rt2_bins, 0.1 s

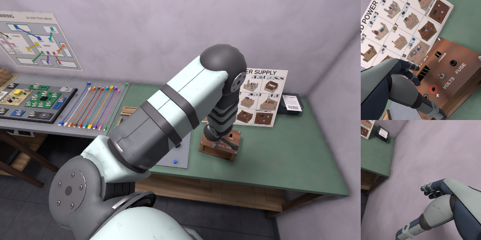R 332 -454 549, 0 0 -100, 100 0 0, 81, tips 13 -10 103, 18 89 104, 3 90 105, -11 90 102. L 514 212 114, 0 0 -100, -94 -35 0, 71, tips 12 10 103, 15 -92 103, 2 -56 96, -9 -33 55. Base. Head 43 52. Camera 109 50 764, 45 42 -79, 69 -73 0

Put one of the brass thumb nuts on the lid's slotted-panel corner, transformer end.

0 128 128 128 128 128 128 0 128 128 128 128 128 128 128 128 128 128 128 128 128 128 128 128 128 128 63 128 129 129 128 128 128 128 129 126 128 128 128 128 128 128 128 128
